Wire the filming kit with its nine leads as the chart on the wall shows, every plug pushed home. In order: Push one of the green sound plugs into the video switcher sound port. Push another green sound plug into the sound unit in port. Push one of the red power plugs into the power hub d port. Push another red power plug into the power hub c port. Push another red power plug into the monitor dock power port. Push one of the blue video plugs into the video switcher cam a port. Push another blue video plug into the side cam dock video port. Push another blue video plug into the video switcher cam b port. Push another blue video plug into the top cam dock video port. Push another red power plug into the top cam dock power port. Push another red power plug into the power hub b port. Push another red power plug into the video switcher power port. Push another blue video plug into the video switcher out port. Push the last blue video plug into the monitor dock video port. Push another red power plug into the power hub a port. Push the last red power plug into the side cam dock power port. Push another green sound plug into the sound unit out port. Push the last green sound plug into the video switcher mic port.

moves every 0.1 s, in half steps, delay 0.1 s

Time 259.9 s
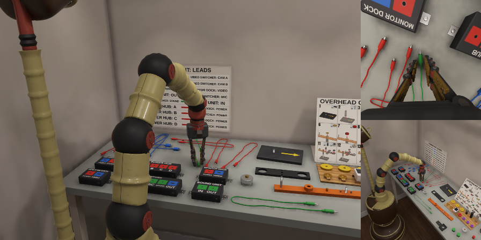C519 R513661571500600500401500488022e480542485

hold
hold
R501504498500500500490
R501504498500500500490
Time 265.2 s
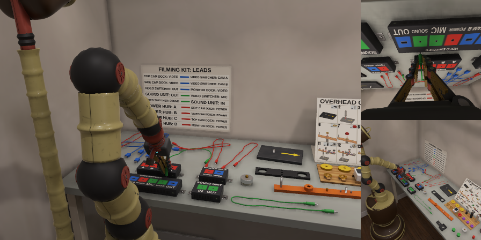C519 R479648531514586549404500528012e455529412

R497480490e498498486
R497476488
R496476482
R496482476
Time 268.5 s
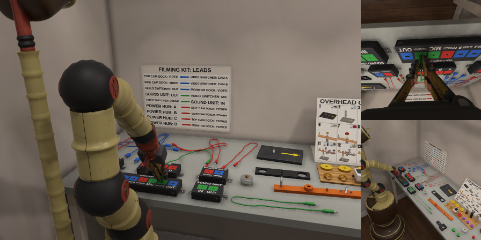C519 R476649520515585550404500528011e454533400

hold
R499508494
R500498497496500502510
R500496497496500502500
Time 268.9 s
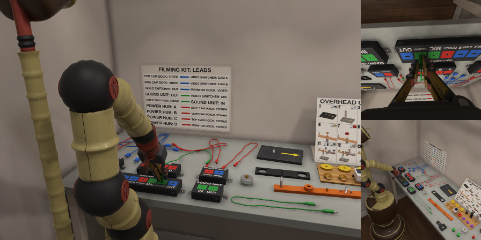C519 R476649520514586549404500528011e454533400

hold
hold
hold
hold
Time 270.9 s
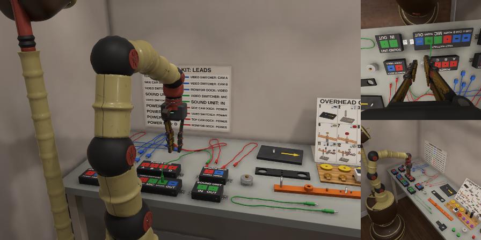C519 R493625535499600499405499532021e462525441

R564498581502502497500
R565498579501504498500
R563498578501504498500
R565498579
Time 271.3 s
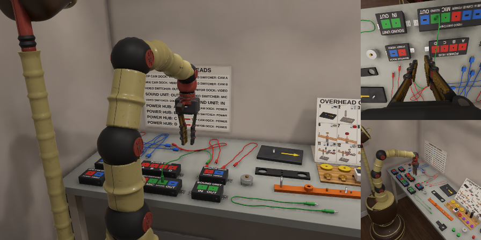C519 R506624552499600499406499534021e470528459

R564498581504504498500
R562502579
R562508577501504498500
R556526567
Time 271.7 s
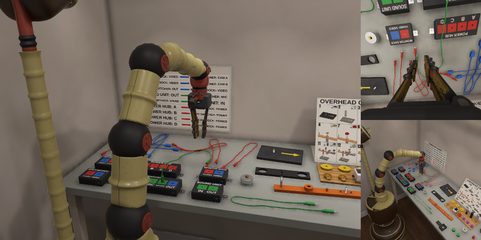C519 R519625569499600499407500536021e478535476

R547542557501502498500
R533544539504502498500
R520534523504502498500
R509516507
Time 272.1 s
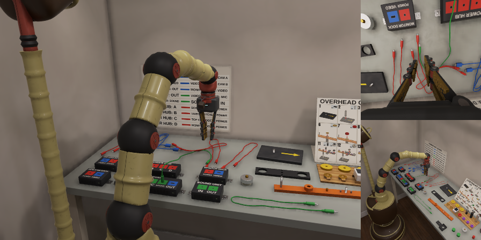C519 R526633579499600499407500537021e483541485

R504504501
hold
hold
R499520489500504500500
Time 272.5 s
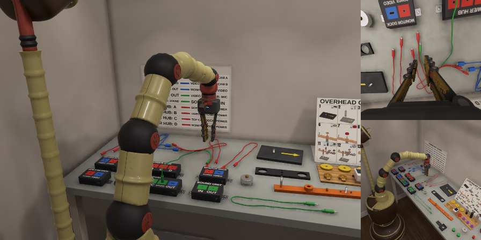C519 R527635579500600500407500538021e484542486

R498544480500506500500
R498566480
R500572490
R500570497
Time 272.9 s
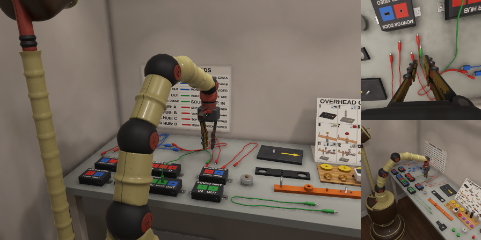C519 R526648577500600500408500540021e485543487

R500562497
R500546497
R498532496
R492512501
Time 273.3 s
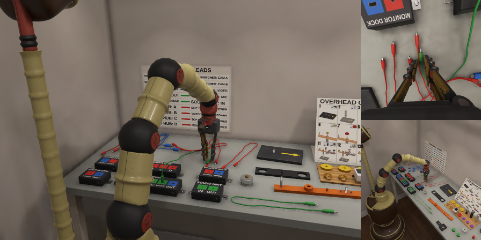C519 R526659577500600500408500540021e486546490

R483502505
R478496508
R479498507
R488498503
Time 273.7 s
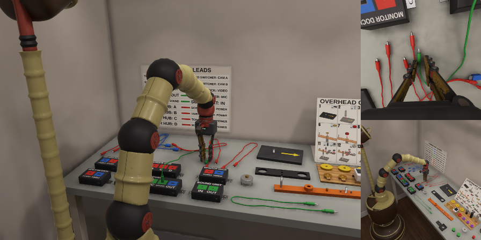C519 R522659579500600500408500540021e485546491

hold
hold
hold
R500502497
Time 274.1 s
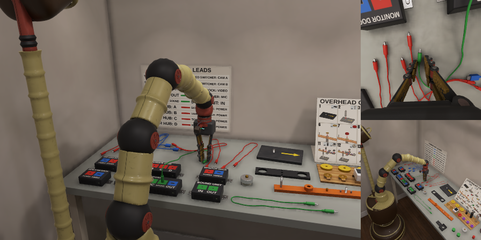C519 R522660579500600500408500540021e484546491

R498506496
R498508496
R501506496
hold
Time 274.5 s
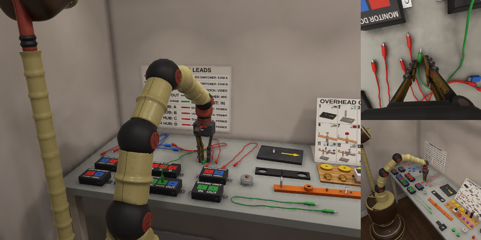C519 R522661579500600500408500540021e484547491

R501502496500500500490
R501502496500500500490
R501502496500500500490
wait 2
R500502497500500500490
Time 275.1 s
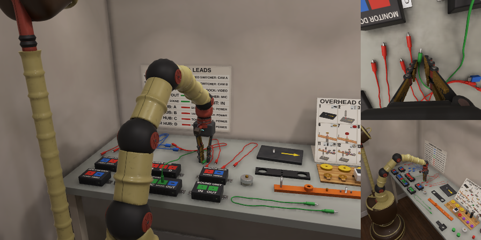C519 R522661579500600500408500540015e485547491

hold
hold
R500500497500500500497
R502500497500500500497
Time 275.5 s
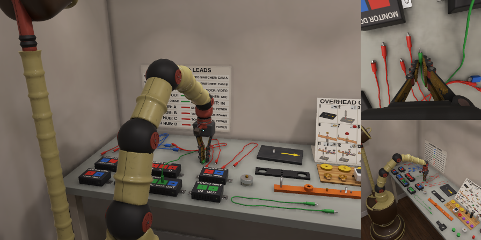C519 R522661579500600500408500540011e485547491

R502500497500500500497
R502500497502500501497
hold
R500500497500500500497
R500500497500500500497
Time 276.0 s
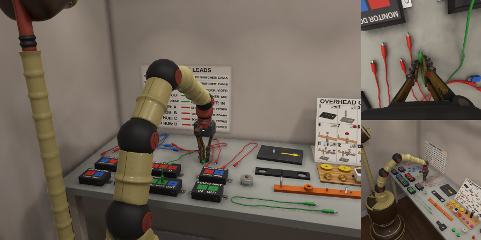C519 R522661579500600500408499540011e485547491

R500500497500500500500
hold
hold
R500472497501500498500
R501442496504500498500
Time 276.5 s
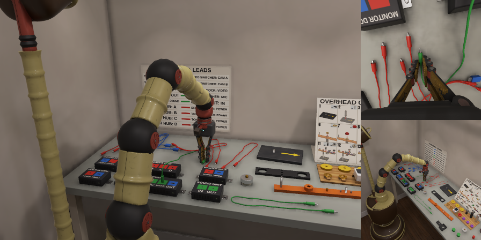C519 R521660579500600500408500540011e484546491

R502412497508498496500
R501404496511496496500
R501398496515496494500
R500400490518496494500
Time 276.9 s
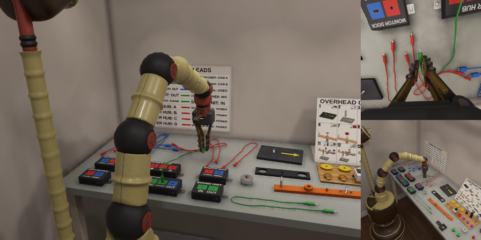C519 R521641578503600508408500538011e480539481

R499408469521494493500
R498422445522494492500
R499450420522494492500
R499476405519496492500
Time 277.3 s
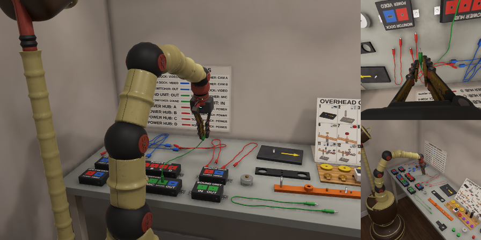C519 R521626568509597524406500534011e472530460

R499494398518496494500
R499496398515496494500
R499498398515496494500
R499498398515496494500
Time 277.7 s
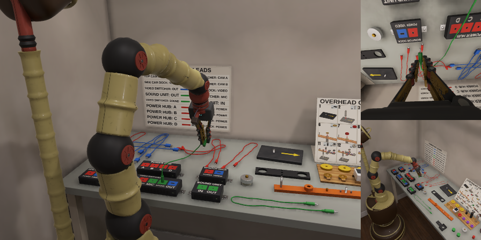C519 R521625549512593536405500531011e464526442

R498510399517496495500
R499526408514496496500
R500552436508498496500
R500568467
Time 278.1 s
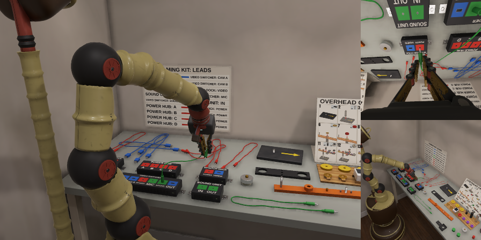C519 R520631529514587548404499528011e451528423

R501566488
R501548496
R500522497
Re498508496
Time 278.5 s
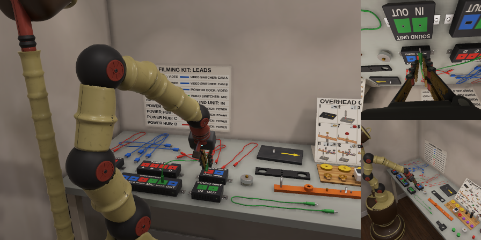C519 R520642528514587547404500528011e454529426

hold
hold
hold
R498520499
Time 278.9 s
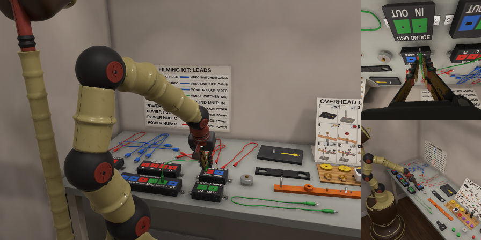C519 R520642528514587547404500528011e454529426

R497540498
R497544498
R498532496503500500500
R497516490
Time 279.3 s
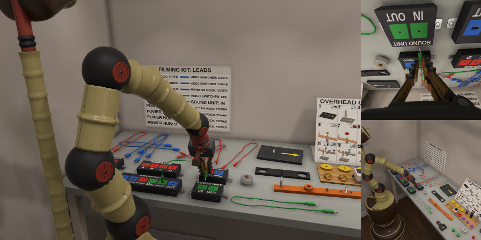C519 R520651528514587548404500528011e456530429

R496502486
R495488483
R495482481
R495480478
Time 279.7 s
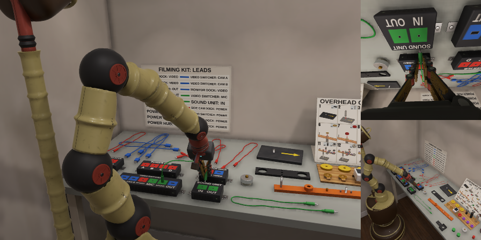C519 R519650526514586549404499528011e455531427

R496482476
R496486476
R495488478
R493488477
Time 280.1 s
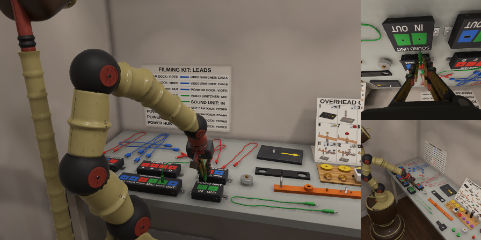C519 R518647521514586549404499528011e450531422

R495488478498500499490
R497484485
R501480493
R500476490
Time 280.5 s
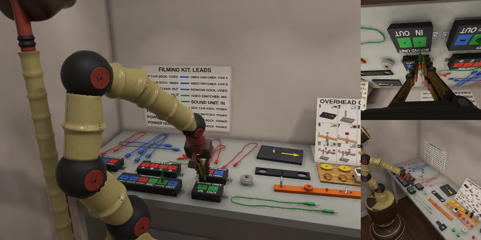C519 R517645519515586549404500528011e447531420

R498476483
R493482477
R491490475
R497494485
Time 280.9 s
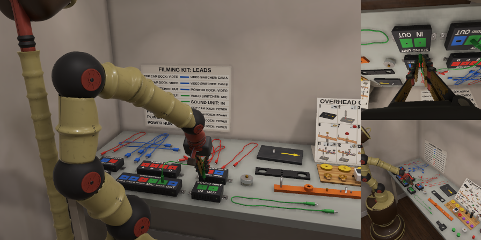C519 R515641515514586548404500528011e443531416

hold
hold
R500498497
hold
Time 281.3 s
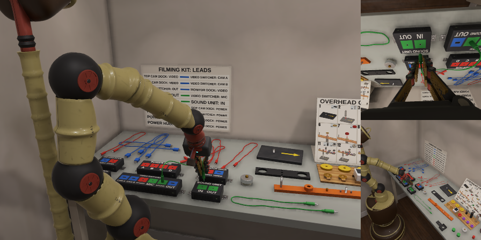C519 R515641514514587548404500528011e442531415

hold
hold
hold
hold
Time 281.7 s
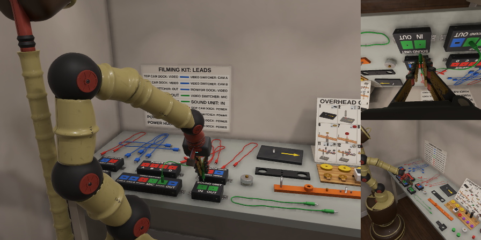C519 R515641514514587548404500528011e442531415

hold
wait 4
R501498496499500502500
R495502481493498502500
R490508467489498504500
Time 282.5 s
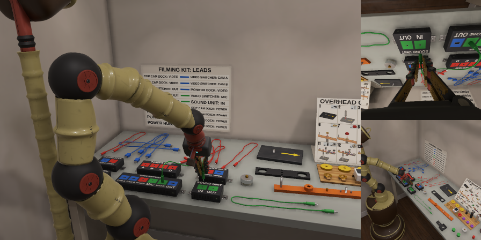C519 R515641514514587547404500528011e442531415

R493508474490500503500
R497508488
R501506498
R500506500
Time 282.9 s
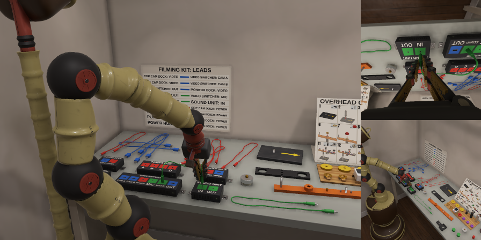C519 R514644509512590542404500528011e442531415

R500508497
R500514497
R500518497
R500522497
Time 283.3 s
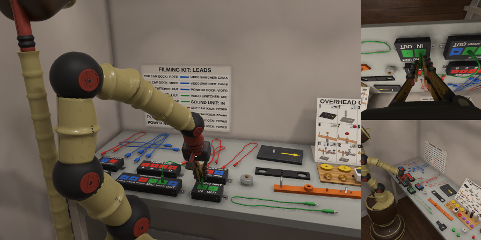C519 R514646510513590542404500528011e443531416

R501522496
R499526494
R498522493
R496518492
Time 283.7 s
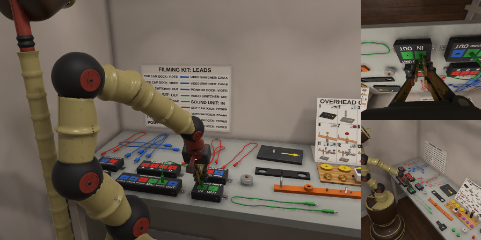C519 R514648510513589544404500528011e444531417

hold
hold
hold
R499508494
R501498496498498503510
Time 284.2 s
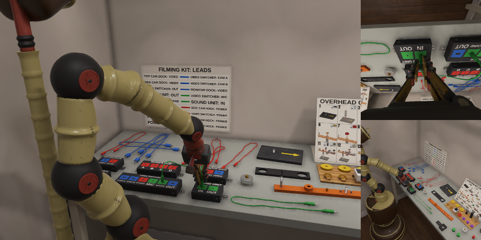C519 R514648510513589544404501528011e443532417

R501496496
R500496497
hold
hold
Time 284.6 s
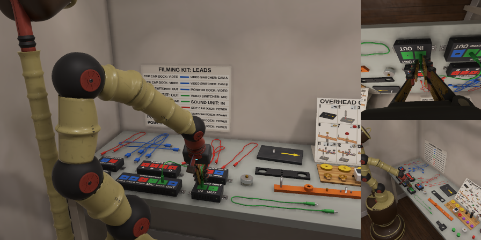C519 R514648509512589543404499527013e443531417

hold
R501496496497500500500
R494486472490500503500
R487474449482500506500
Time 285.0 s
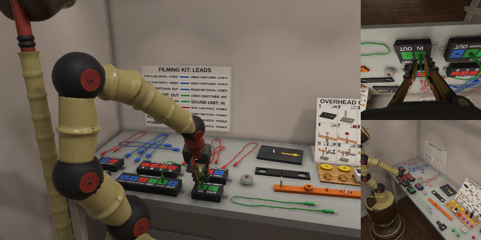C519 R514648509511590542404500527021e443531416

R484454446474500507500
R487440462467500510500
R495430478463500512500
R497428490463502512500
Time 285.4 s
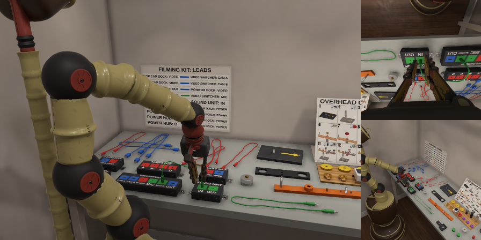C519 R511638499506597523404500527021e442529414

R495434519466508511500
R490444548473514509500
R489468575484520508500
R489488591495522503500
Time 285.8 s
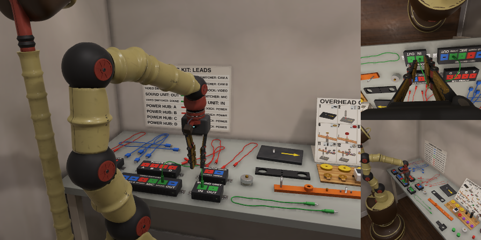C519 R510625505501600501406500534021e453526424

R487498597499524502500
R487498597502524501500
R489498598502524501500
R489498598503524502500
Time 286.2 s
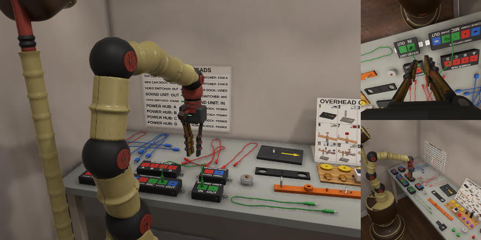C519 R507624526500600499413501550021e462526440

R489498598503524502500
R489498598502524501500
R489498598503524500500
R489500598503524500500
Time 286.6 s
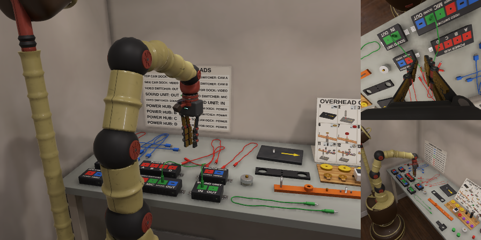C519 R505624544500600499422501562021e467527452

R490502597504524501500
R490508594503524502500
R491526582502522501500
R492542568503522500500
